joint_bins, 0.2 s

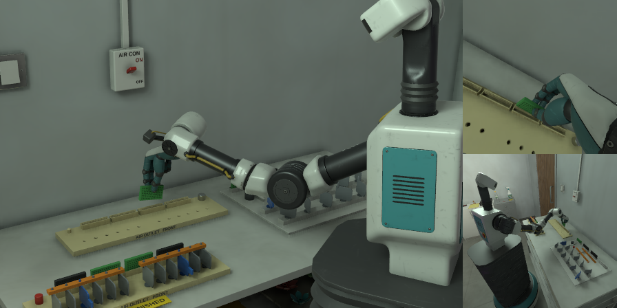R joints 57 -4 55 -16 -69 36, 730 -224 91, 12 14 -98, 86 -51 3, 3, tips 15 39 125, 23 56 125, 6 57 125, -10 43 56, -22 42 51. Torso joints 278. Base. Camera -167 1217 822, 39 -85 -35, -90 -43 2

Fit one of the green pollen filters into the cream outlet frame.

125 128 122 124 137 135 0 128 128 128 128 128 128 128 128 128 128 128 128 128 128 128 128 128 128 128
